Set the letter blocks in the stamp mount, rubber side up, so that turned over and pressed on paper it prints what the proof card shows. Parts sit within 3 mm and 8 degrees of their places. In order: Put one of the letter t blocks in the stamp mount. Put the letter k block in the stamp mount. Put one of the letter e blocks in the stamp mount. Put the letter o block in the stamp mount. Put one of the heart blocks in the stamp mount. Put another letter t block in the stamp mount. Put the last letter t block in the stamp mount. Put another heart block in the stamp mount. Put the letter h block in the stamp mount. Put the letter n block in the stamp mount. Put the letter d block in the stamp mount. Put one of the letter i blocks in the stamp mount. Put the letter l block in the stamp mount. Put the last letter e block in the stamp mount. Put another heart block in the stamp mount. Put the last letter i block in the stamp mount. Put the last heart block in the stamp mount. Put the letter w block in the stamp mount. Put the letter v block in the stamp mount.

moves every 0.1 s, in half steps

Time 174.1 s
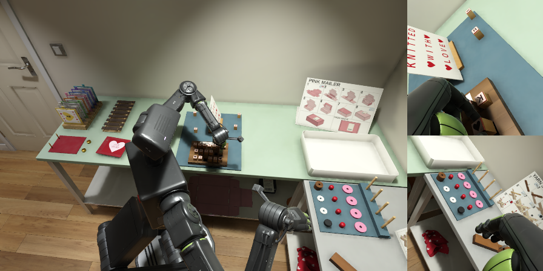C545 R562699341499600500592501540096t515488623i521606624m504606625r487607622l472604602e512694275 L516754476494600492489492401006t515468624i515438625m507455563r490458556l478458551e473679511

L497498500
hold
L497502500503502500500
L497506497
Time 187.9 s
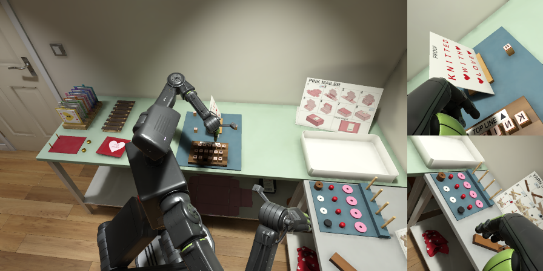C545 R562700341499600500592501540096t515488623i521606624m504606625r487607622l472604602e512694275 L508735488501600499494499400015t515475624i516432626m507458573r490459566l478460558e459670516

L484408599501498496500e392484528
L483416603500498494500e394498523
L476428608500500494500e397512517
L469440615501500496500
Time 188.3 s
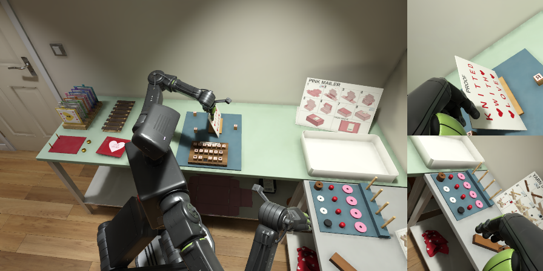C545 R562699341499600500592501540096t515488623i521606624m504606625r487607622l472604602e512694275 L504717511505600498494499400015t515475624i516432626m507457574r490459566l478460559e435669522

L462464619501498496500
L456486622503498494500
L454518617503498494500
L452546610503498494500
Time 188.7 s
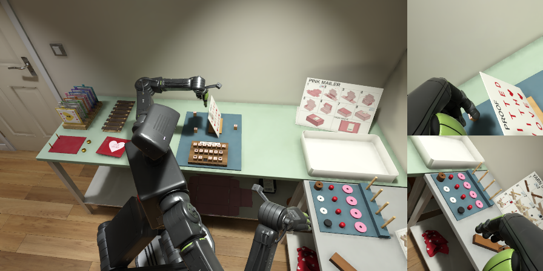C545 R562699341499600500592501540096t515488623i521606624m504606625r487607622l472604602e512694275 L496716534508600499496499400015t515475624i516432626m507457574r490459566l478460559e416679523

L452570598501500496500
L452584590501500496500
L453590580501500496500
L454590573501500496500
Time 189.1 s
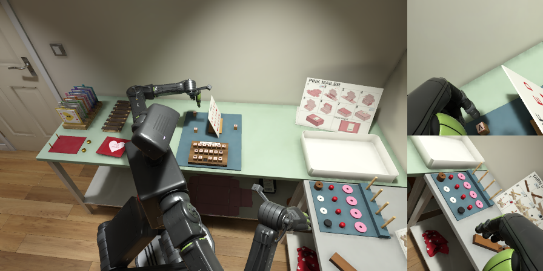C545 R562699341499600500592501540096t515488623i521606624m504606625r487607622l472604602e512694275 L486733555512599499496499400015t515475624i516432626m507457574r490459566l478460559e403690520

L460586559501498496500
L469576543
L481562529501500499500
L489548517
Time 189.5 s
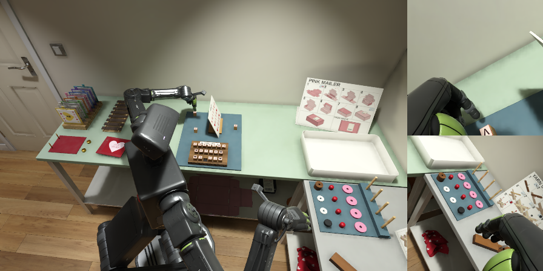C545 R562699341499600500592501540096t515488623i521606624m504606625r487607622l472604602e512694275 L478751566513599499497500400015t515475624i516432626m507457574r490459566l478460559e398693518

L494528506501500499500
hold
hold
L501498499
hold
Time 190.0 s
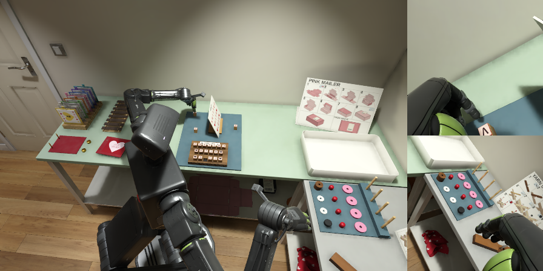C545 R562699341499600500592501540096t515488623i521606624m504606625r487607622l472604602e512694275 L478753566514599500497500400015t515475624i516432626m507457574r490459566l478460559e398693518

L503500500
L504500499
hold
hold
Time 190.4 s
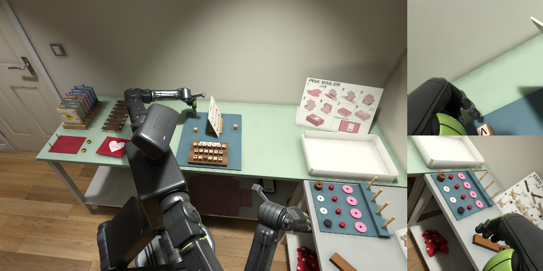C545 R562699341499600500592501540096t515488623i521606624m504606625r487607622l472604602e512694275 L478754566514599500497500400015t515475624i516432626m507457574r490459566l478460559e398693518

L497504500t499502500i499499500
L494512503
L494522503t500501500
L496528501
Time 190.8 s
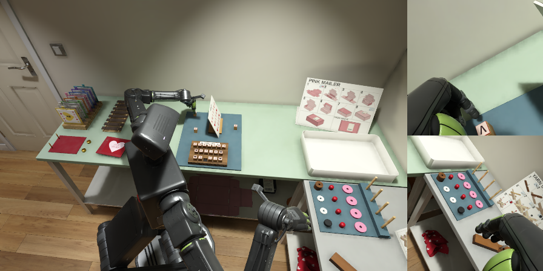C545 R562699341499600500592501540096t515488623i521606624m504606625r487607622l472604602e512694275 L477757567514599500497500400017t515476624i515431626m507457574r490459566l478460559e398693518

L500526500
L500520500
L500510500
hold
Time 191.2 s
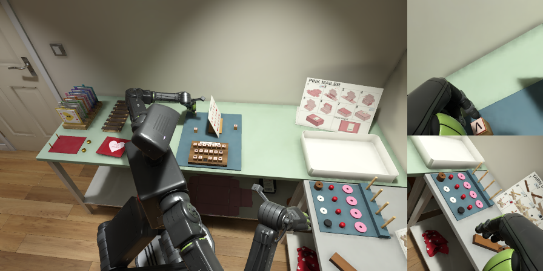C545 R562699341499600500592501540096t515488623i521606624m504606625r487607622l472604602e512694275 L477761567514599500497500400017t515476624i515431626m507457574r490459566l478460559e399693518

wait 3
Lt500495500i501507500
hold
Lt500495500i501507499
Lt500496500i500507499
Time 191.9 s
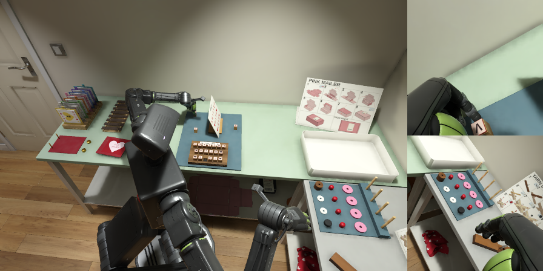C545 R562699341499600500592501540096t515488623i521606624m504606625r487607622l472604602e512694275 L477761567514599500497500400009t515471624i516438626m507457574r490459566l478460559e399693518

Lt500496500i500506500
Lt500497499i500503499
Lt500492497i501508497m500500498r500500498l501500499
Lt501487496i502513495m500500497r500500497l501500497
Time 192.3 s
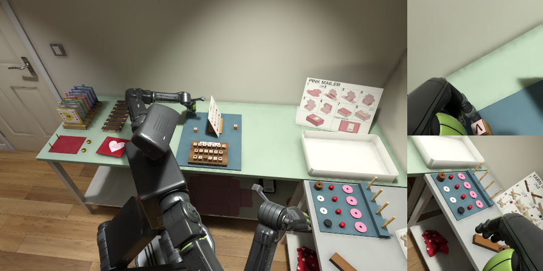C545 R562699341499600500592501540096t515488623i521606624m504606625r487607622l472604602e512694275 L477761567514599500497500400007t515470624i516440625m507457573r490459565l479460559e399693518

Lt501486496m500500497
Lt501486496i502514495m500500497r500500497
L501484499m500500497r500500497l500500498
L501458499m500500497l500500498
